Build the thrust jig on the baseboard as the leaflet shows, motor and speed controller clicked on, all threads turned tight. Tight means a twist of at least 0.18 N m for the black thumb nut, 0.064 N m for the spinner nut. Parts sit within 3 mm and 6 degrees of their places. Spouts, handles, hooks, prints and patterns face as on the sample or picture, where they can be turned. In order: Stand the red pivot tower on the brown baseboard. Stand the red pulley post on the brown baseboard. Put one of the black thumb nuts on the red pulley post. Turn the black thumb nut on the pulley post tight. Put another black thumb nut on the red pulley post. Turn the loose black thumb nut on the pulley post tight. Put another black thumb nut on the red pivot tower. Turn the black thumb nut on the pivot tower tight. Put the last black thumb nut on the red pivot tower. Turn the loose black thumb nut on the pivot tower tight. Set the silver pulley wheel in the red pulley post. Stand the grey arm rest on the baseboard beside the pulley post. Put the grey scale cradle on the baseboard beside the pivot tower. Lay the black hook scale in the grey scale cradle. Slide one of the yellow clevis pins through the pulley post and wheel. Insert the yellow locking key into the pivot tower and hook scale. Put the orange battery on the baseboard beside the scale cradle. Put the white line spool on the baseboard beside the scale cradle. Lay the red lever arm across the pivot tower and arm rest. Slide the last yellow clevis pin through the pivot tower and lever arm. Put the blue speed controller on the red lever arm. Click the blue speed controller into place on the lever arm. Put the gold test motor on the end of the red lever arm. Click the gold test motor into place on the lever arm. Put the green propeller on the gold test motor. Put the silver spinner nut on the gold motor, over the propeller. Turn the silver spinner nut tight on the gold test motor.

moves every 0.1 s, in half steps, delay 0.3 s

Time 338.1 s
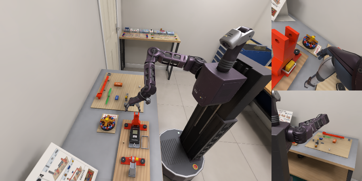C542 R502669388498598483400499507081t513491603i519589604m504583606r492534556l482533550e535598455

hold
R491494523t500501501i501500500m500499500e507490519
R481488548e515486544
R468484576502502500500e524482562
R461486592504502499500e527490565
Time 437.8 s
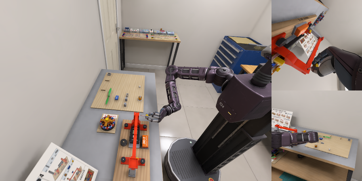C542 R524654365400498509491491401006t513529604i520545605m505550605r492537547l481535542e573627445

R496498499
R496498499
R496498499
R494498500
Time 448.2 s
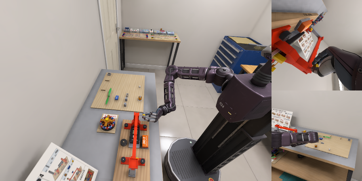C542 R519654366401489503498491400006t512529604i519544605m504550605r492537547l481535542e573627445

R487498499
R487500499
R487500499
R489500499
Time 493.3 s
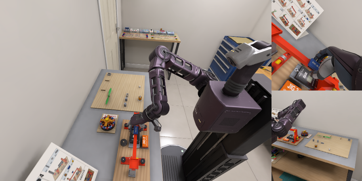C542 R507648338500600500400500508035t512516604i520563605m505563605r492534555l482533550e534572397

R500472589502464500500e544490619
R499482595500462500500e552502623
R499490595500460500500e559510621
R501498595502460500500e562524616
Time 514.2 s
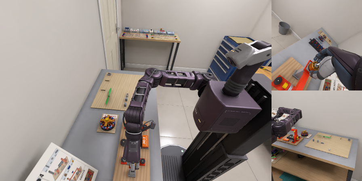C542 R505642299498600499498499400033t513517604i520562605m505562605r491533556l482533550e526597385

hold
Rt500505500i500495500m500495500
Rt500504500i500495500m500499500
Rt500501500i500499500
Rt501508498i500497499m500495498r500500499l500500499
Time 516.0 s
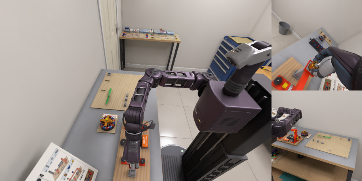C542 R505642299498600499498499400021t513522604i520555605m505557605r492533550l482533545e526597385

hold
Rr500501499l500501499
hold
hold
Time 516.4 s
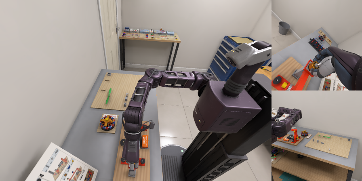C542 R504642299498600499498499400021t513523604i520555605m505557605r492534548l482535543e526598385

hold
hold
Rr500501500
hold
hold
R502498500
R502496500
R502492500
hold
R502494500
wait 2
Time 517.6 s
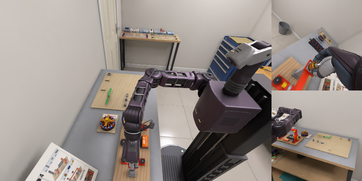C542 R504642299498600499498499400021t513522604i520555605m505557605r492536547l482535543e526597385

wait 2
R501502498
R501504498
R504506499
R504506499
R502504500
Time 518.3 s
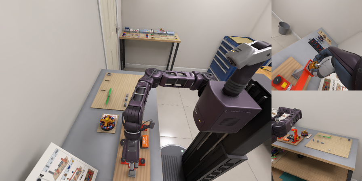C542 R504642299498600499498499400021t513522604i520555605m505557605r492536547l482535543e526597385

hold
hold
hold
hold
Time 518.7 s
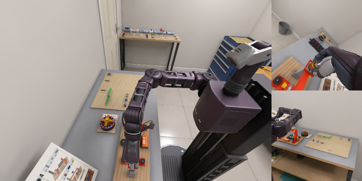C542 R504642299498600499498499400021t513522604i520555605m505557605r492536547l482535543e526598385

Rt500511497i499495499m500494498
Rt500504499i500498499m500498499
Rt500499500i500501500m500501500
Rt500497500i500503500m500503500
Rt500495500i500505500m500505500
Rt500492500i500509500m500508500r500500501l501498502
Rt500494500i500507500m500505500r500499505l500499502
Rt499497500i500504500l500499505
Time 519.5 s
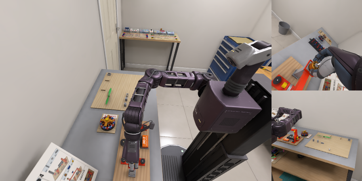C542 R504643299498600499498499400026t513520604i520557605m506559605r492536547l482535543e526598385

Rr500499503l500500503
Rr500500502
Rr500500502l500500501
Rl500500501
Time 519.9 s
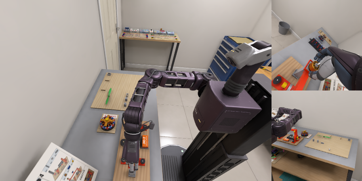C542 R504643299498600499498499400039t513514604i520565605m506565605r492535552l482534546e526598385

Rr500500502l500500501
Rl500500501
R502488500r500499502l501499502
R502470500
R502454500
R502448501
R494450518500506500500e504468516
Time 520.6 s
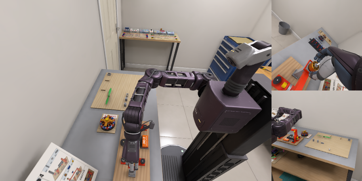C542 R504641299498600499498499400039t512514604i520565605m506565605r492534555l482533550e526598385

R481458546500518500500e504464542
R469470574500528502500e506466566
R460482595503532503500e510474580
R458492603503534503500e513480585
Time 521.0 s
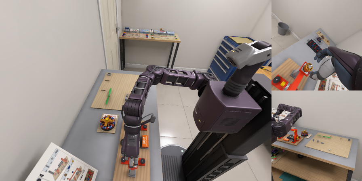C542 R503632301498600499495499400039t512514604i520565605m506565605r492533556l482533550e527593386

R456502606503536503500e515488583
R458510603501536504500e518492580
R459518601501534504500e521496575
R462522602503534503500e521500569
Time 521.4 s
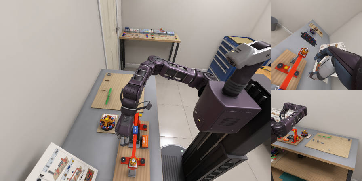C542 R495629320496600500473499404039t512514604i520565605m506565605r492533556l482533550e529587400

R462524602503534503500e522502564
R462528602505532503500e523506560
R461532600505532503500e524508554
R463534600505532503500e523512550
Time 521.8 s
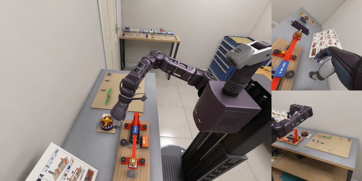C542 R486632340494600502451499413039t512514604i520565605m506565605r492533556l482533550e533586416

R465534598503532503500e522516546
R465536598503532503500e521516542
R464540596505532503500e519518536
R465542598505532503500e518518532
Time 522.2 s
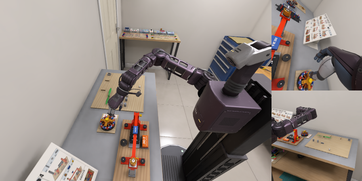C542 R478639361493600506433500426039t512514604i520565605m506565605r492533556l482533550e537588427

R466544595505532503500
R467544597505532503500
R467544597505532503500
R468546595505530503500
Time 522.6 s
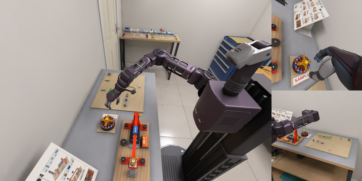C542 R471647381493599510419500442039t512514604i520565605m506565605r492533556l482533550e541592434

R468546595505532503500e504520509
R468546595505532503500
R469546597505532503500
R469548597504532501500
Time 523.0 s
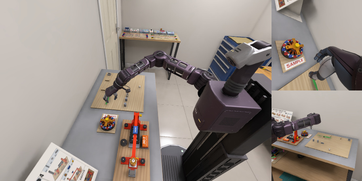C542 R464656400494599514408500461039t512514604i520565605m506565605r492533556l482533550e543597439

R469548597504532501500
R468546593504532501500
R467546591504532501500
R474544577504528501500
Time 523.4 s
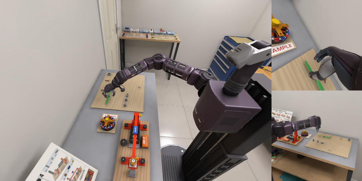C542 R458666420497598517402500482039t512514604i520565605m506565605r492533556l482533550e543602439

R484542551504518501500
R492530525502510501500
R498516509
hold
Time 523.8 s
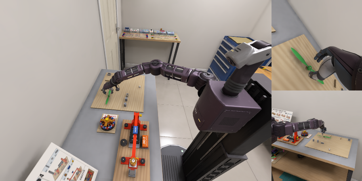C542 R452675437501598520400501502039t512514604i520565605m506565605r492533556l482533550e539611434

hold
hold
hold
hold
hold
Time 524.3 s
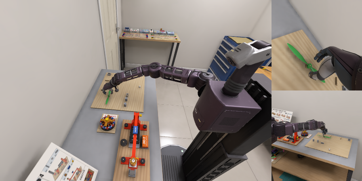C542 R451679440501598520400500504039t512514604i520565605m506565605r492533556l482533550e538615431

hold
hold
R501496496
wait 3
R501510496t500504500i500496500m500496500
R502520493t500505500i499498500m500498500r500500499
R502526493t500504500i500497500m500496500
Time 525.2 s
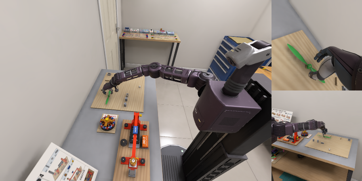C542 R451678439501598520400500504039t512514604i520565605m506565605r492533556l482533550e538615431

R501522496t500504500
R501516498t500499500i500501500m500499500
Rt500499500i500499500
Rt500499500
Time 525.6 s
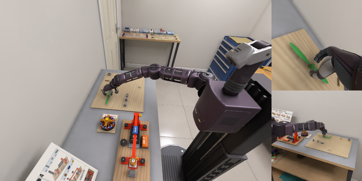C542 R451682439501598520400500504031t512518604i520562605m506562605r492533555l482533550e538617430

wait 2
Rt500505500i500496500m500495500
hold
Rt500505500i500496500m500495500
Rt500505500i500496500m500495500
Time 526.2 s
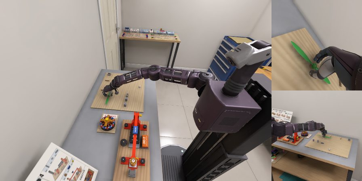C542 R451684439501598520400500504031t512518605i520561605m506561605r492533555l482533550e537618429

Rt500504500i500496500m500495500
Rt500504500i500496500m500495500
Rt500504500i500496500m500495500
Rt500505500i500496500m500494500
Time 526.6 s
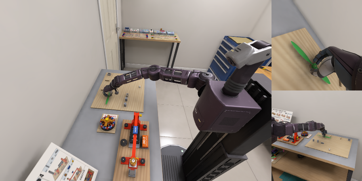C542 R451684439501598520400500504019t513524605i520556605m506555605r492533555l482533550e537618429

Rt500500499i500495500m500499500
Rt500500499i500495500
Rt500503499i500499500m500497499
Rt501509498i499499499m499494498l500500499
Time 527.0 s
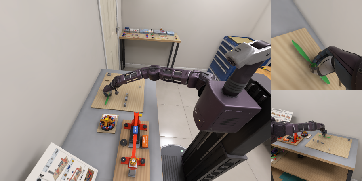C542 R451684439501598520400500504011t513527605i520551605m506550606r492533555l482533550e537618429

Rt501510498r500500498l500500498
Ri499498499
Rt500508498m500495498r500500497l500500498
Ri499496499l501500498
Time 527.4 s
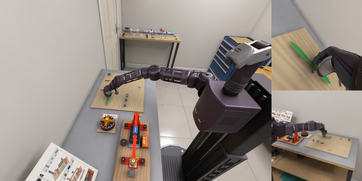C542 R451684439501598520400500504010t513526605i520549605m506549606r492533555l482533550e537618429

Rr500500498
Rr500500498l500500498
Rt499508498i500497499
R503494497l500501499
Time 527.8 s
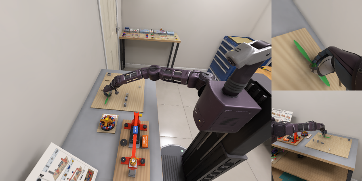C542 R451684439501598520400500504009t513528605i520550605m505549606r492533552l482533547e537618429

R503478495t499509498r499501499l500501499
R504462491e503466514
R512450466502496500500
R524448438502492500500
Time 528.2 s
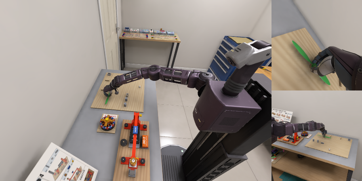C542 R451684439501598520400500504009t513527605i520549605m505549606r492533550l482533545e537618429

R533444417500486500500t500509497m500494497r500501499l500501499
R537442408500482498500t501510497i499497499
R540442405500480498500m500493497r500501498l500501499
R542444405500478498500l500500499e511456512
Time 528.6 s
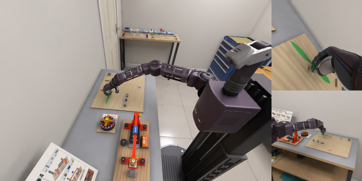C542 R453676433501598521400500502009t512528605i520549605m505550606r491534550l482534545e539610433

R544446402500474498500t500510497r500501499l500500499e510454506
R545446402500472498500
R547448400500470498500
R545450402500468500500
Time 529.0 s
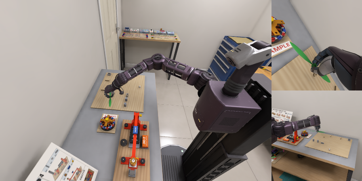C542 R460665415498598521401500489009t513528605i520549605m506550606r491535548l482535544e542601437

R545454402500466500500
R545456400500464498500
R546458398500462498500e493470481
R546460398498462500500t500509497e492468477
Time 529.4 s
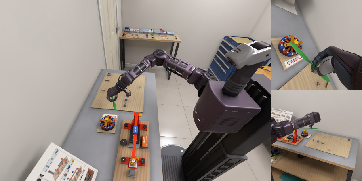C542 R469655396494598521405501470009t513528605i520549605m506550606r492536547l481535543e543593437

R546462398498462500500t500510497m499493497
R546464398500460498500t500509497m499494497
R546466396500460498500t500508498i500498499m499494498
R544468394500460500500t500507498l501500501
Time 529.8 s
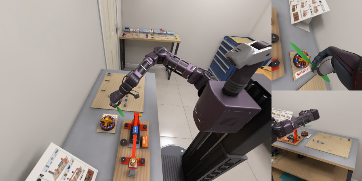C542 R477647377489598518415501447009t513528605i520549605m506550606r492536547l481535543e541588434

R544470394498460500500r500500501e480482452
R542472395498460500500e481482447
R540474395500460500500
R539476391500462500500
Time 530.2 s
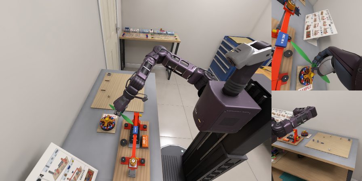C542 R486640357485598515433501426009t513528605i520549605m505550606r492536548l482535543e538584426

R536478390500462500500
R536480390498462500500
R534482390498464500500e482502422
R532482391498466500500e485504415
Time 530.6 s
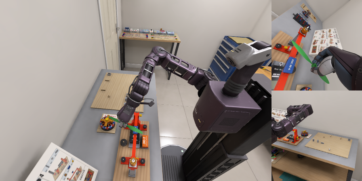C542 R494635336482598510455501411009t513527605i520549605m505550606r492536548l482535544e534581414

R528482392500468500500e488508412
R526488399500470500500e491516416
R518504425500480500500t499509497m500494497
R510516458498490500500i499497499
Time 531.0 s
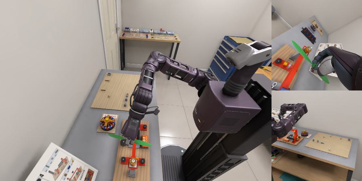C542 R500631314480598505478501402009t513527605i520549605m505549606r492536548l482535544e530582399

R504514484498496500500t499510497m500493497r500500499e495520487
Rt500510497l500500499e495516497
hold
hold
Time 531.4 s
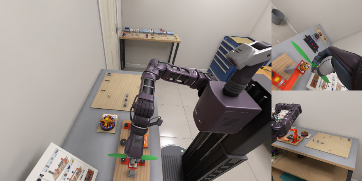C542 R503631299480598502493501400009t512528605i520549605m505550606r492536548l482535544e529585386

hold
hold
R502500500
R502502501
